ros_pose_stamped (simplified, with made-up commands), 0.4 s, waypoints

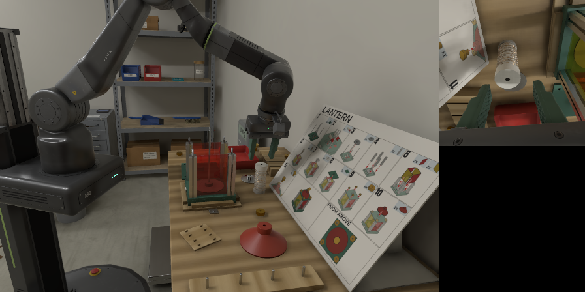R 631 107 125, -13 28 -95, -91 -42 0, 50. Base. Camera 688 -660 406, -22 92 -32, 97 24 3
pose: {position: {x: 0.6305, y: 0.1074, z: 0.1247}, orientation: {x: -0.831, y: 0.534, z: 0.129, w: 0.083}}
gripper: {position: 0.0500}
base: {forward: 0.0000, left: 0.0000, turn_left: 0.000}

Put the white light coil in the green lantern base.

pose: {position: {x: 0.6358, y: 0.1099, z: 0.0869}, orientation: {x: -0.831, y: 0.534, z: 0.134, w: 0.084}}
gripper: {position: 0.0280}
base: {forward: -0.0001, left: 0.0000, turn_left: 0.000}
